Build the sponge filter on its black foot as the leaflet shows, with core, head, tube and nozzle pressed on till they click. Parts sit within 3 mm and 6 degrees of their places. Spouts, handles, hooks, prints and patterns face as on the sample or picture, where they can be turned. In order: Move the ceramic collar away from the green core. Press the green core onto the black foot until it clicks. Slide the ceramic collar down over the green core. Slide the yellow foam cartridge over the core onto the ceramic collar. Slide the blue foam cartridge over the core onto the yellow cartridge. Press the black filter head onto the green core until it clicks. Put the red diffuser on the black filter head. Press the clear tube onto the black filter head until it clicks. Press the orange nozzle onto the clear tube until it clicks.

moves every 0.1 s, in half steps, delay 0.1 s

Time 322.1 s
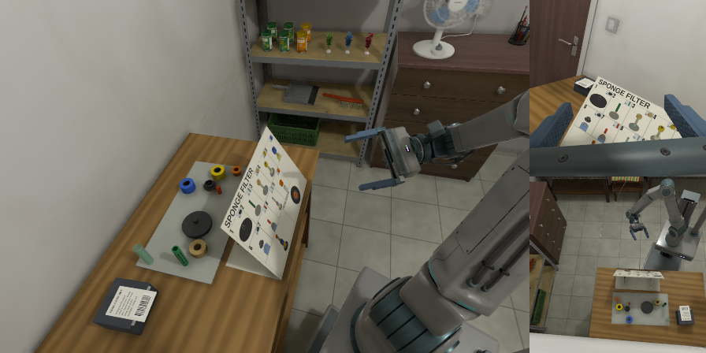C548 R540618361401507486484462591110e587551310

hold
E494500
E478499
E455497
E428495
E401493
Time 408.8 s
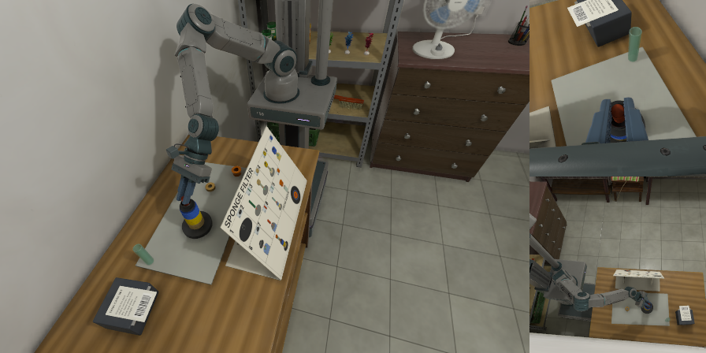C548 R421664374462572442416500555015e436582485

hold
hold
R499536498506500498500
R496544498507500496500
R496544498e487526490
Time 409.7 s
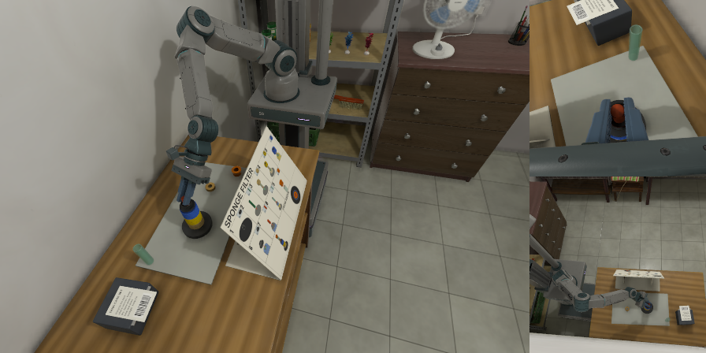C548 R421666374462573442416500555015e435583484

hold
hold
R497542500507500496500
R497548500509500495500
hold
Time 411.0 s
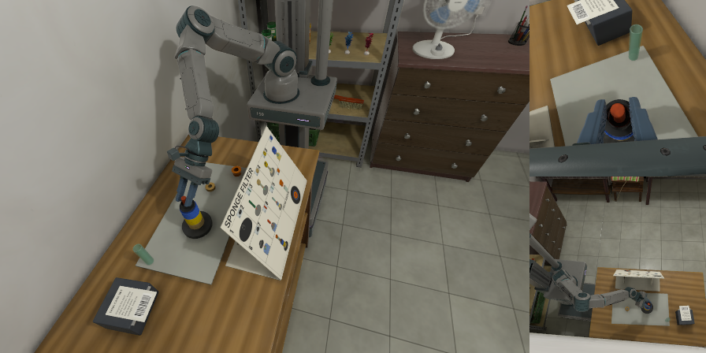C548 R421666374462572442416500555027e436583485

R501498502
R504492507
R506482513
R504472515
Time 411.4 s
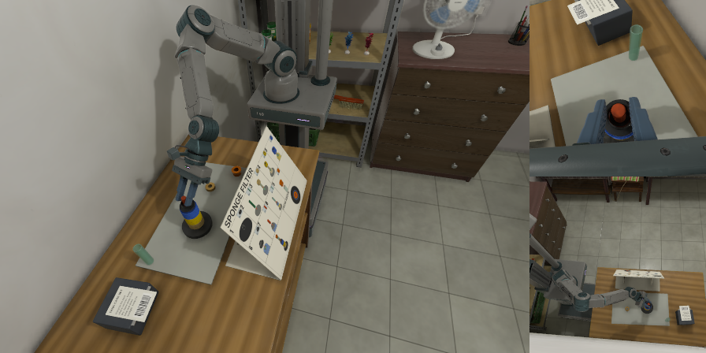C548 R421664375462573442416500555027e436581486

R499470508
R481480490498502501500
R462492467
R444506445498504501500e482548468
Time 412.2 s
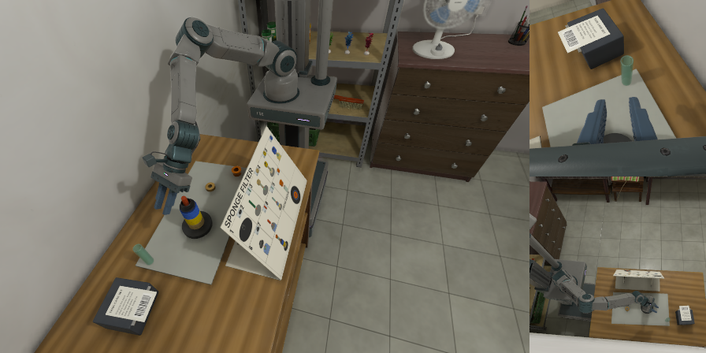C548 R404663361460571442418500557027e433596476

R435544434
R440544441497502503500
R448542450497504503500
R464530463
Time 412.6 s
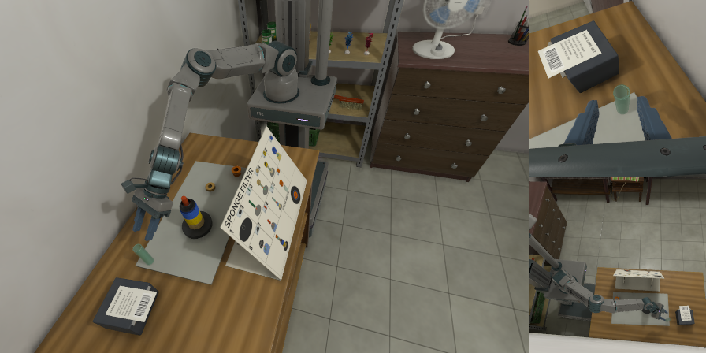C548 R390672347457569442419500559046e436615464

R476518478
R488508489
hold
R500500500
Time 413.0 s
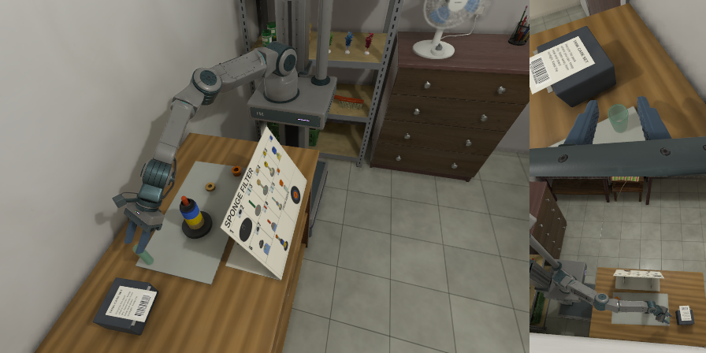C548 R386675343456568442420500560046e438621460

hold
R498502501
R497512497
R496526493
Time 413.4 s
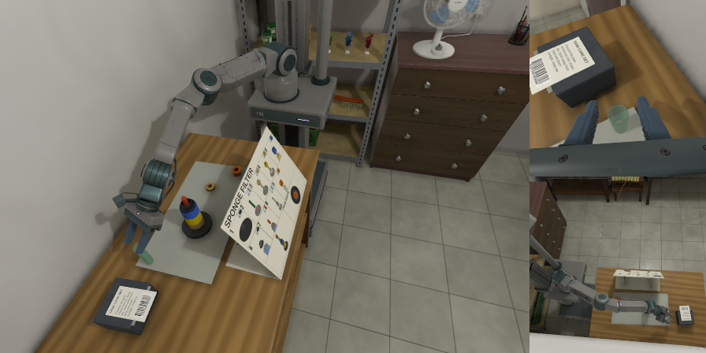C548 R386675343456568441420500560046e438622460

R496542493
R495550494
R497546497
R502534499
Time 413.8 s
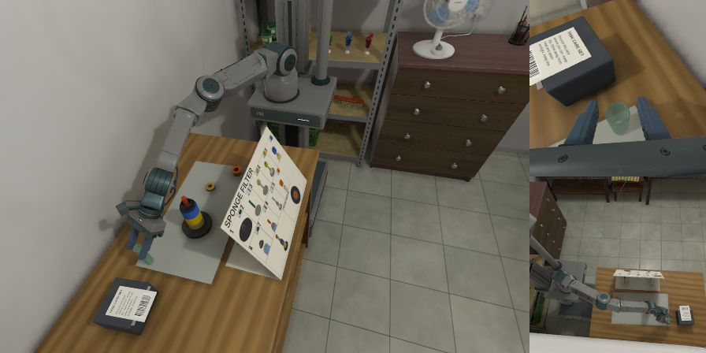C548 R385685341456568442420500560046e440629457

R500516500
hold
hold
R501500502500500500472
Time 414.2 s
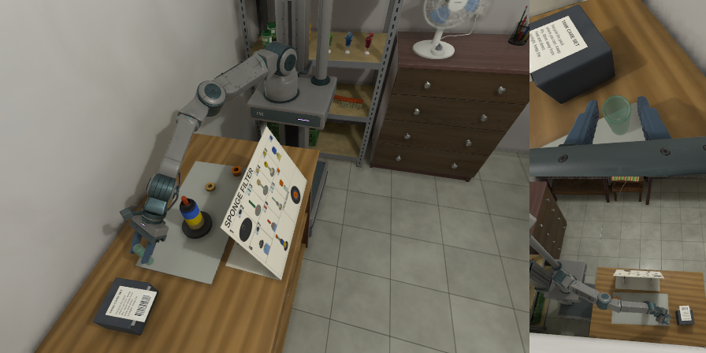C548 R385688341456568441420500560046e440630457

hold
hold
hold
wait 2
R500484500
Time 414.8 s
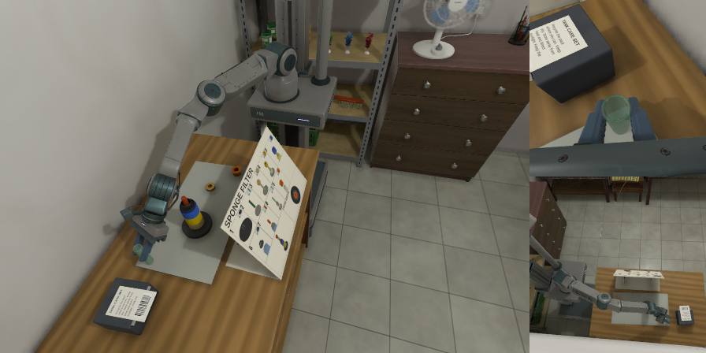C548 R385688342456568442420500560026e440630457

R501468502
R508442509
R518422519
R531410534500498500500
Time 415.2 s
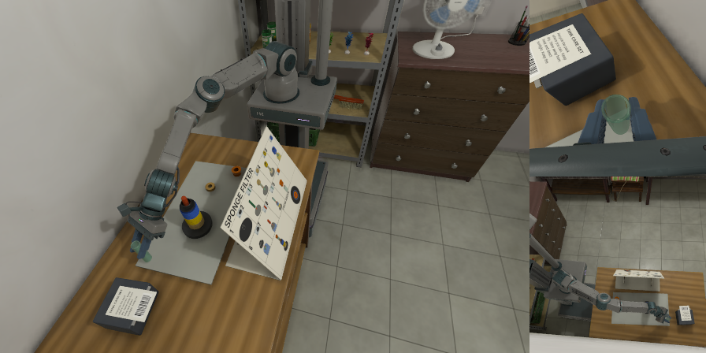C548 R386679343456568441420500560026e437620460

R542410548
R546412555500498500500
R550416557e491404565
R554422559502496499500e498412564
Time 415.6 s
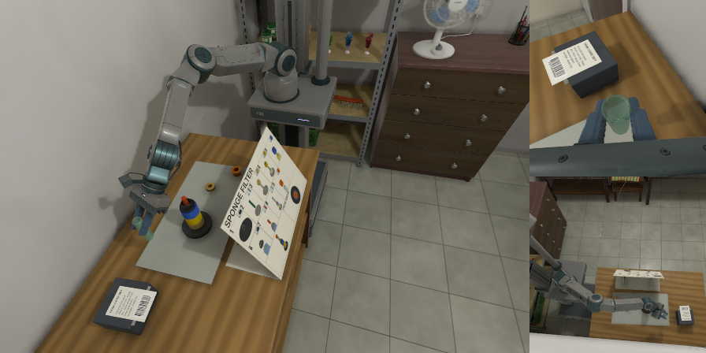C548 R395660353456568440419500559026e434597474

R557428562e510412565
R565440568e517412567
R570452575500498500500e522416567
R571470579500496500500
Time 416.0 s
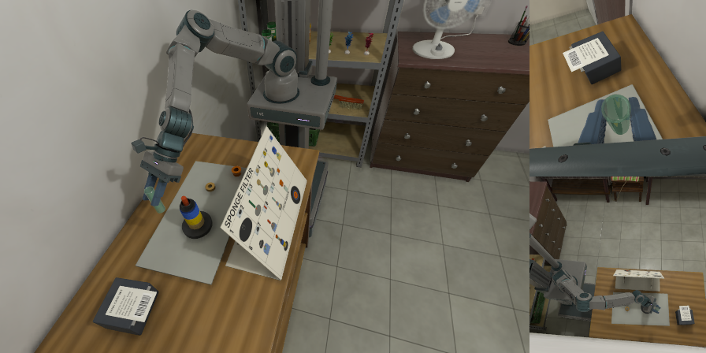C548 R411645369458568440418500557026e437578488

R574484579
R572498578
R566508570500498500500
R548510551e518472532
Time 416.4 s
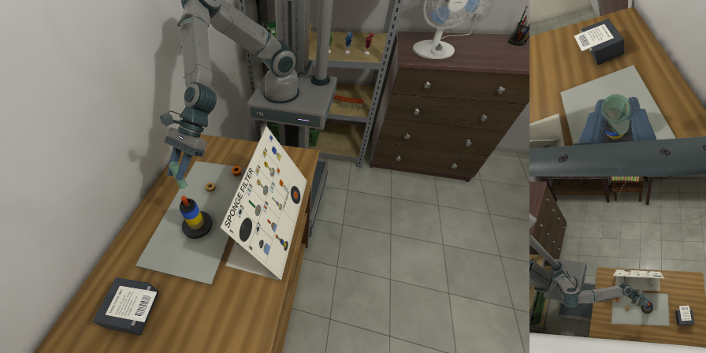C548 R424643384459568439417500556026e445564500

R530508530500498497500
R513504513
R505500503
hold
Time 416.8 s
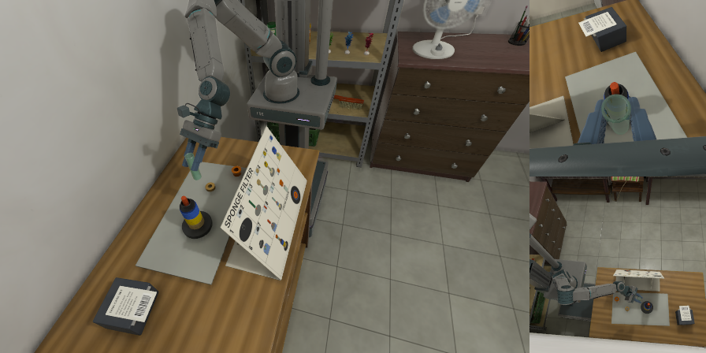C548 R430645390460568439416500555026e446562503

hold
R494500489
R488500479
R478502461
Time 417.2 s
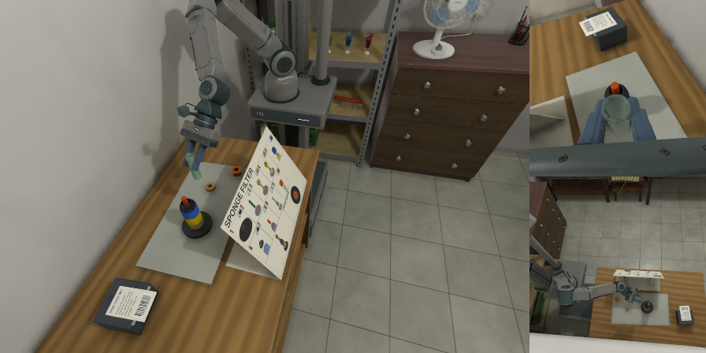C548 R429645389460568439416500555026e445563501

R471502446
R467502442
R470502445
R478510461
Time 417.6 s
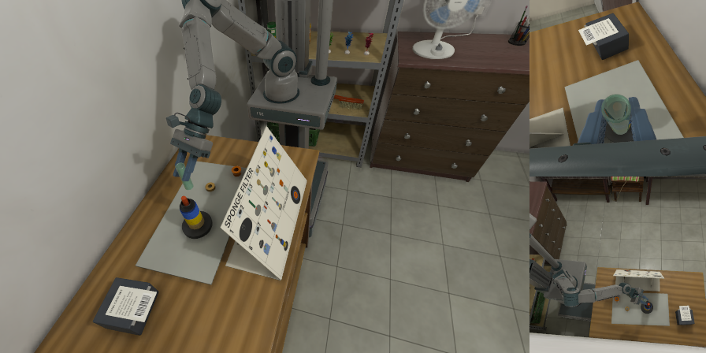C548 R423645378460568439416500555026e442571493

R488520476
R495524491
R499526498
R500526500e489514493
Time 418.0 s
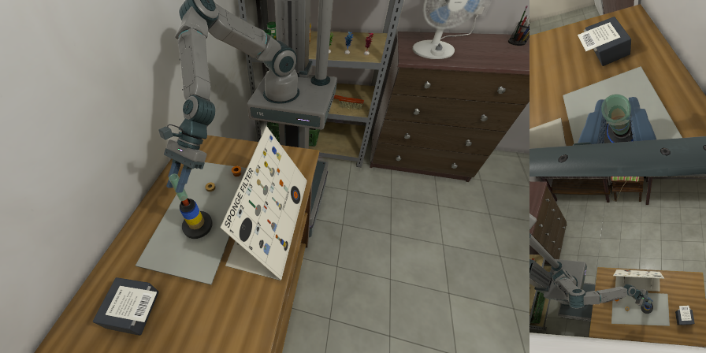C548 R420650373460568439416500555026e440575489

R500524500e489514493
R500520500e493512495
R501514502
R501512502
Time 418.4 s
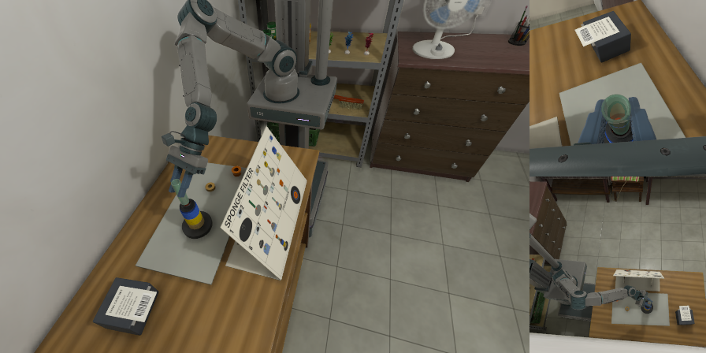C548 R420654373460568439416500555026e438577488

R500512500
hold
hold
hold
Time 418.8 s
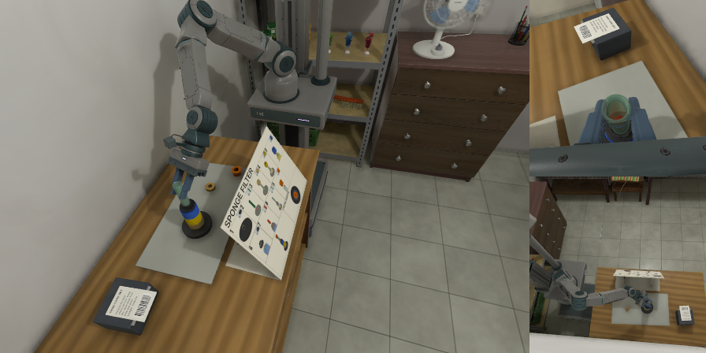C548 R420656373460568439416500555026e438578488

R500508500
R500518500
R499526498503500500500
R499536498506500498500
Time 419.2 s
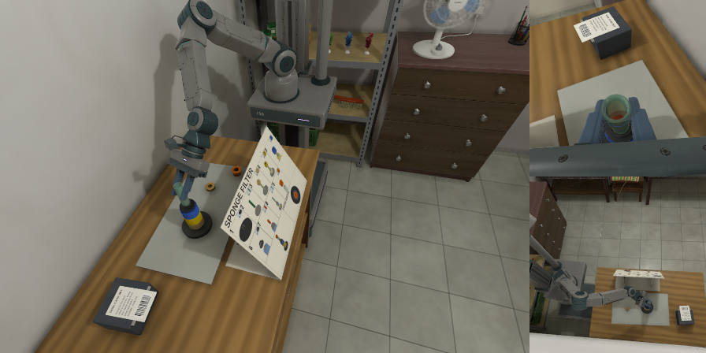C548 R420658373460568439416500555026e438579487

R496546498
R496552498506500495500
R496554498
R496556498507500496500
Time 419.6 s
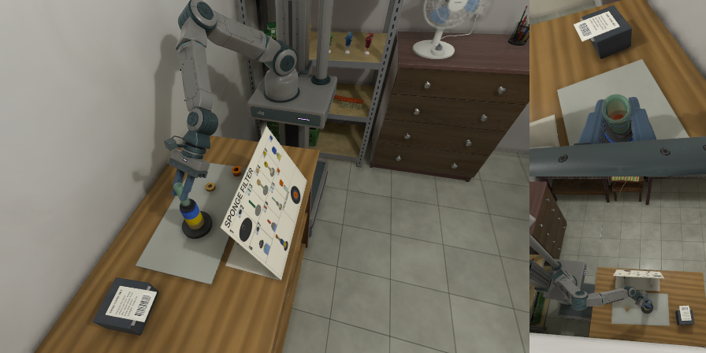C548 R420658373461568439416501555026e437579486

hold
R496506493500500500500
hold
hold
hold
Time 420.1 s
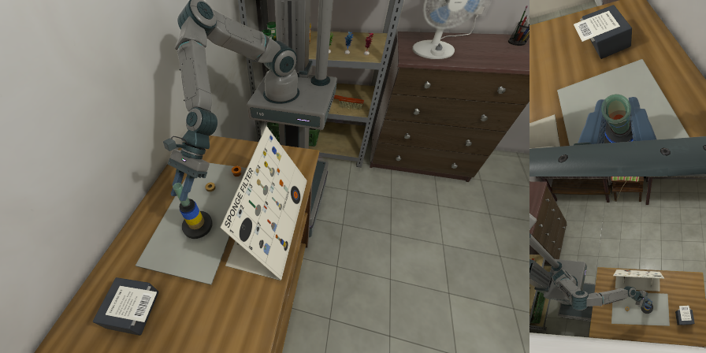C548 R420658373461569439416500555026e438579487

hold
hold
R499504496
R499502498
hold
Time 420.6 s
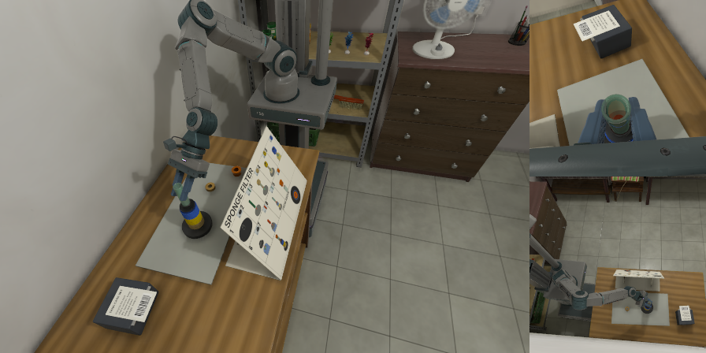C548 R420658373461569439416501555026e438578487

R499502498500500500515
hold
hold
R500498500
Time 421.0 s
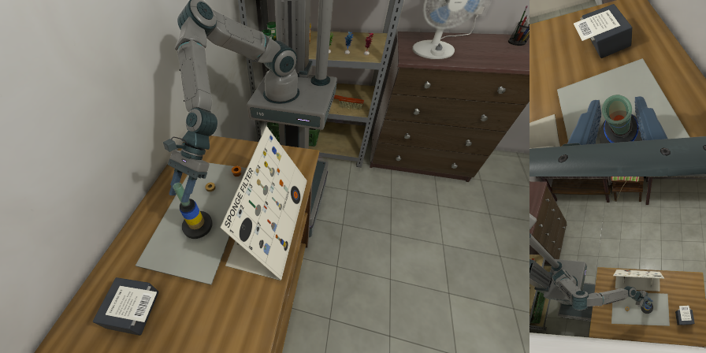C548 R420658373461569439416501554041e438578487

R501498502
R506496511
R515492524
R527486542
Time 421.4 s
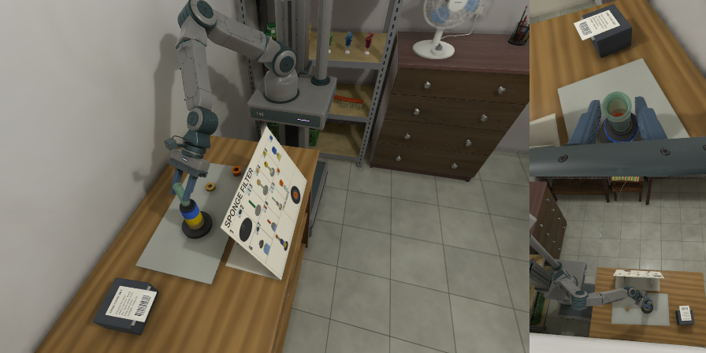C548 R421657375461569439416500554041e439576488

R536484559e513460541
R534490573500502500500e514458548
R527502582500506500519e514462548
R510522588502510499500e505476543
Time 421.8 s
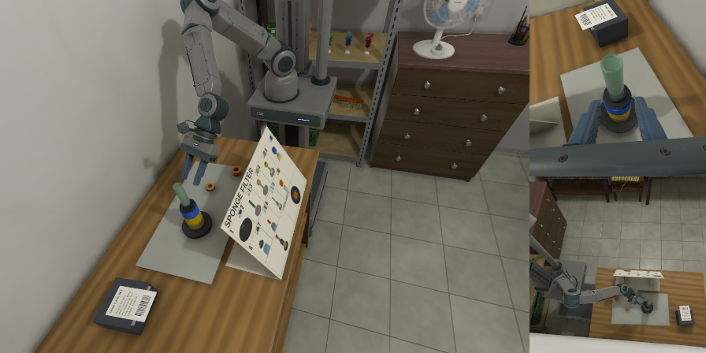C548 R429656393459569440418500557060e442567498

R496540589503514497500e492490538
R486550587503516497500e484502531
R488556586502518499500e479510525
R499560584502518499500e477518516
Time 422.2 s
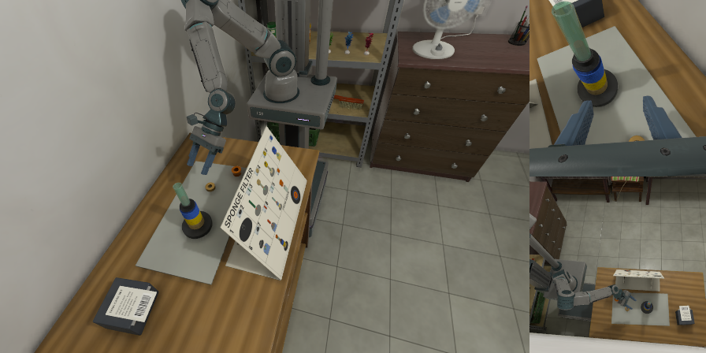C548 R427666409454570446424501565060e439567506

R516562578503520497500e477522504
R535564570503520497500e477528485
R551564559503518497500e479534465
R567560549503518497500e484542446
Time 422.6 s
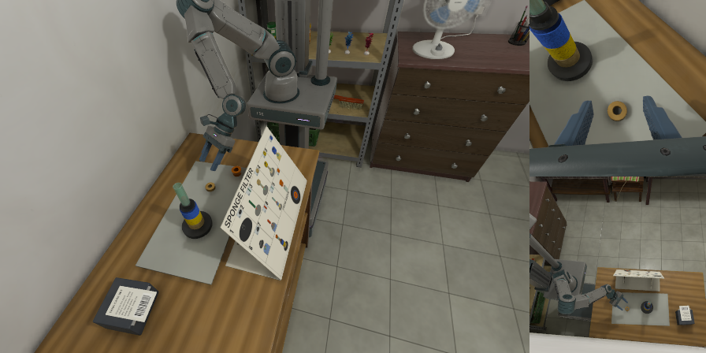C548 R435681426448572455436501577060e434573503

R573556541503518497500e489546434
R571552535503516497500e495548429
R561544530504514499500e499546433
R544532521503510500500e502536449
